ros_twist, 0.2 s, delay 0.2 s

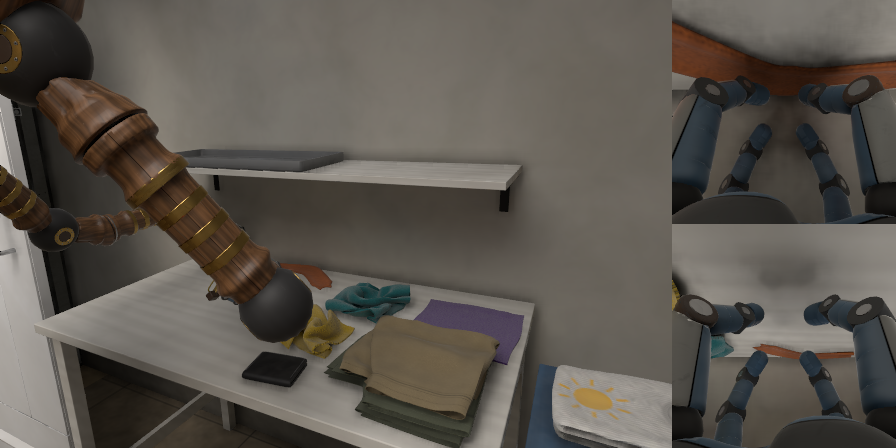R 625 -130 74, 57 0 -82, 58 71 41, 64, tips 0 -42 179, 42 0 179, 0 41 179, -42 0 179. L 973 252 49, 69 0 -72, -51 71 -49, 50, tips 0 35 179, 35 0 179, 0 -34 178, -34 0 179. Base. Camera -270 -843 545, 86 45 -25, 46 -89 -3

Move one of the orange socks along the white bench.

right_twist: {linear: {x: 0.000, y: 0.000, z: 0.000}, angular: {x: 0.00, y: 0.00, z: 0.00}}
right_gripper: {position: 0.064}
right_thumb: {thumb_x: 0.000, thumb_y: 0.000, thumb_z: 0.000}
right_index: {index_x: 0.000, index_y: 0.000, index_z: 0.000}
right_middle: {middle_x: 0.000, middle_y: 0.000, middle_z: 0.000}
right_ring: {ring_x: 0.000, ring_y: 0.000, ring_z: 0.000}
left_twist: {linear: {x: 0.002, y: -0.001, z: -0.001}, angular: {x: 0.00, y: 0.00, z: 0.00}}
left_gripper: {position: 0.050}
left_thumb: {thumb_x: 0.000, thumb_y: 0.000, thumb_z: 0.000}
left_index: {index_x: 0.000, index_y: 0.000, index_z: 0.000}
left_middle: {middle_x: 0.000, middle_y: 0.000, middle_z: 0.000}
left_ring: {ring_x: 0.000, ring_y: 0.000, ring_z: 0.000}
cmd_vel: {linear: {x: 0.000, y: 0.000}, angular: {z: 0.00}}
